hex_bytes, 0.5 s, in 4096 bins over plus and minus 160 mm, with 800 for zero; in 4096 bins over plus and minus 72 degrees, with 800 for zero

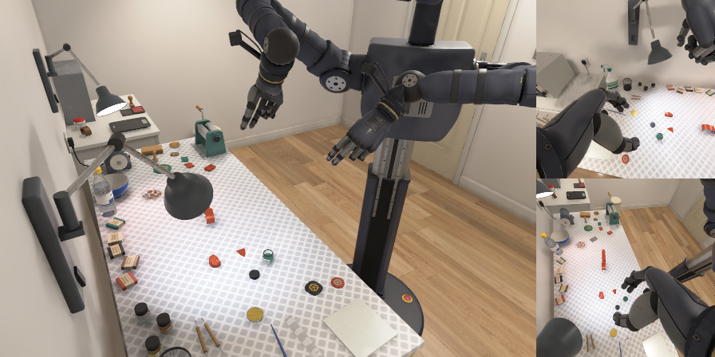R -53 339 829, -43 88 -18, 16 28 95, 48, tips 15 16 124, 24 78 125, 7 79 125, -10 41 66, -21 39 60. L 180 405 795, -41 84 34, 56 -6 83, 60, tips 15 -9 124, 24 -84 126, 7 -84 125, -10 -40 66, -21 -39 60. Camera 883, 0 52 86, 100 0 0

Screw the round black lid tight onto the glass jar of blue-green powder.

7089879DA72F7B59FC8078008008008008008008008008008008008008008008007C1737AAE7CB8B98605F2800800800800800800800800800800800800800800800
